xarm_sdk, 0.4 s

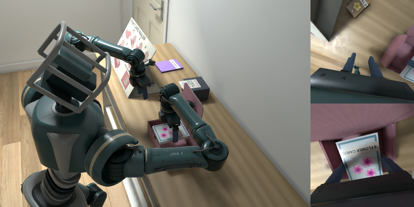R 399 -145 97, 8 -3 -100, -44 -90 0, 101. L 454 88 135, 17 -4 -99, -22 -98 0, 39. Base. Camera -335 -751 989, 57 54 -62, 71 -70 4
right.set_servo_cartesian([399.2, -145.3, 97.1, -179.7, -5.1, -25.9])
right.set_gripper_position(777)
left.set_servo_cartesian([453.9, 87.9, 135.1, -179.9, -9.9, -12.5])
left.set_gripper_position(299)
base.move(0.0, 0.0, 0.0)

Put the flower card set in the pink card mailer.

right.set_servo_cartesian([413.0, -146.6, 47.3, -179.3, -4.7, -26.0])
right.set_gripper_position(734)
left.set_servo_cartesian([454.0, 87.9, 135.1, -179.9, -9.9, -12.5])
base.move(-0.2, 0.1, 0.0)
